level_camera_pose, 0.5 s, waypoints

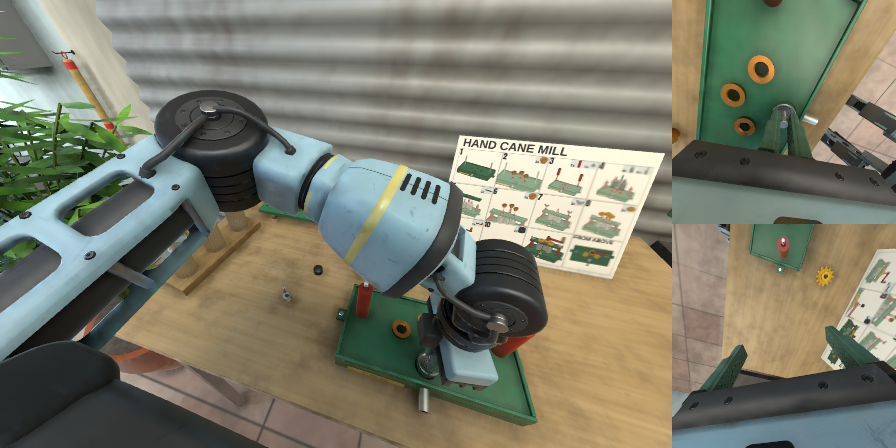R 440 165 158, 0 100 -1, -23 1 97, 110. L 158 400 128, 0 100 1, -13 1 -99, 11. Base. Head 17 41. Camera 473, 0 66 75, 100 0 0
R610541290500600499477501597110 L540600282500600501487501401011 B500500500 E500500

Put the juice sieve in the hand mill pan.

L540603282500600501487501401000
